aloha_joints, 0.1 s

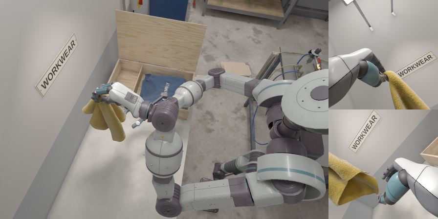R joints 56 39 -61 113 -2 -37 147, 735 44 1178, 38 91 -14, 92 -38 -1, 57, tips 21 19 153, 30 96 155, 6 96 155. L joints 68 19 -18 117 5 -81 24, 765 162 1526, 81 1 -58, -58 0 -81, 0, tips 22 -53 151, 28 -75 155, 6 -69 154. Torso joints 560. Base. Camera 459 533 2146, 10 -54 -84, -96 -28 6
[1.186, 0.334, -0.315, 2.047, 0.095, -1.406, 0.422, 0.00, 0.022, -0.053, 0.151, 0.028, -0.075, 0.155, 0.006, -0.069, 0.154, 0.985, 0.681, -1.059, 1.970, -0.040, -0.639, 2.561, 0.48, 0.021, 0.019, 0.153, 0.030, 0.096, 0.155, 0.006, 0.096, 0.155, 0.560, 0.000, 0.000, 0.000]

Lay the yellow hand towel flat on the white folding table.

[1.184, 0.335, -0.314, 2.046, 0.095, -1.402, 0.422, 0.00, 0.026, -0.080, 0.138, 0.029, -0.050, 0.145, 0.007, -0.059, 0.149, 0.991, 0.659, -1.061, 1.944, -0.039, -0.634, 2.554, 0.48, 0.021, 0.019, 0.153, 0.030, 0.096, 0.154, 0.006, 0.097, 0.155, 0.560, 0.000, 0.000, 0.000]
